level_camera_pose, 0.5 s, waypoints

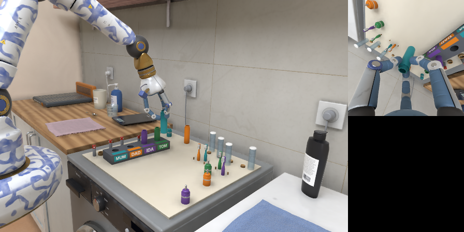R -33 244 915, 34 93 12, -67 16 73, 20, tips 0 -18 146, 15 9 146, -16 9 146. Base. Camera 441, 1 26 97, 100 -3 0
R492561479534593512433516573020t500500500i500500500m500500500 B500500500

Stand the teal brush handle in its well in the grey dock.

R449576484532594509437513577005t500510496i488492493m512492494
